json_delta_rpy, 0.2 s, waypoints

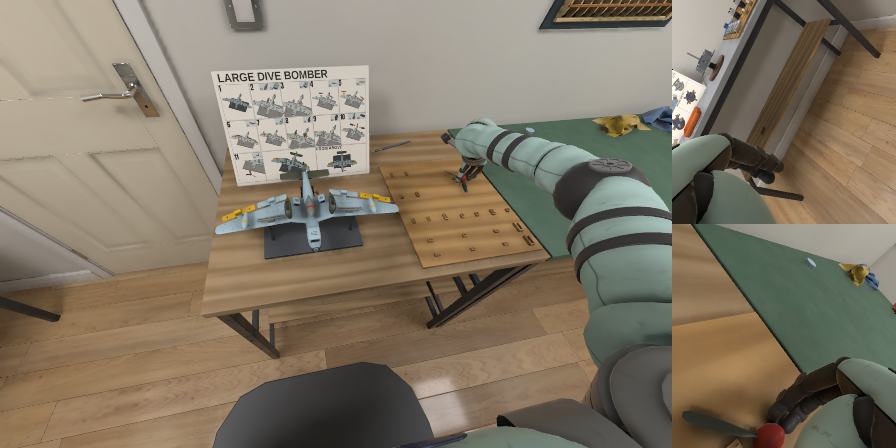R 627 -529 844, 5 4 -100, 25 -97 -3, 27, tips 12 19 105, 20 59 105, 5 60 105. L 147 555 903, -21 -1 -98, -15 -99 5, 81, tips 13 10 103, 18 -89 104, 3 -90 105. Base. Camera 147 -14 1340, 59 -13 -80, -18 -98 3

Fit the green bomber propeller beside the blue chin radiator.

{"right": {"position": {"x": 0.1, "y": 0.3, "z": -1.4}, "rotation": {"roll": 0.1, "pitch": 0.1, "yaw": 0.0}, "grip": 0.26, "thumb": {"thumb_x": 0.0, "thumb_y": 8.0, "thumb_z": 0.0}, "index": {"index_x": 0.0, "index_y": -3.9, "index_z": 0.0}, "middle": {"middle_x": 0.0, "middle_y": -5.0, "middle_z": 0.0}}, "left": {"position": {"x": 0.5, "y": -0.2, "z": 0.1}, "rotation": {"roll": 0.0, "pitch": 0.1, "yaw": 0.0}}, "base": {"forward": -0.1, "left": -0.1, "turn_left": 0.0}}
